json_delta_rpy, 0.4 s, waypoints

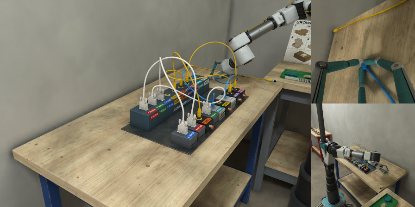R 630 -423 12, 68 -40 -61, -53 31 -79, 13, tips 0 -17 199, 11 2 200, -11 2 200. Base. Camera 20 1003 532, 53 -74 -41, -82 -58 0

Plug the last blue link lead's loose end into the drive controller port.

{"arm": {"position": {"x": 0.1, "y": -0.1, "z": 11.5}, "rotation": {"roll": 0.6, "pitch": 1.0, "yaw": 0.0}, "grip": 0.00, "thumb": {"thumb_x": 0.0, "thumb_y": -0.2, "thumb_z": 0.1}, "index": {"index_x": -10.0, "index_y": 2.0, "index_z": -2.0}, "middle": {"middle_x": 10.0, "middle_y": 2.0, "middle_z": -2.0}}, "base": {"forward": 0.1, "left": 0.0, "turn_left": 0.0}}
